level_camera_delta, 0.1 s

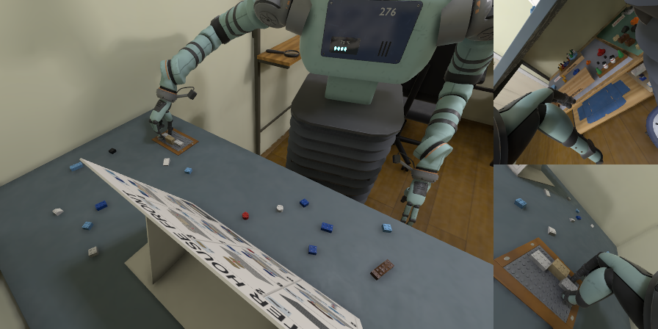R -293 468 663, 0 100 0, -64 0 -77, 10, tips 13 23 105, 13 53 106, 5 38 53. L 471 645 453, 0 100 0, 40 0 92, 81, tips 13 10 103, 18 -89 104, 3 -90 105. Base. Camera 1286, -3 68 73, 100 4 0

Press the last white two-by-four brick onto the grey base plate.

R500500500500500500502t500500499i499503499m500498503 L500500500500500500500 B500500500
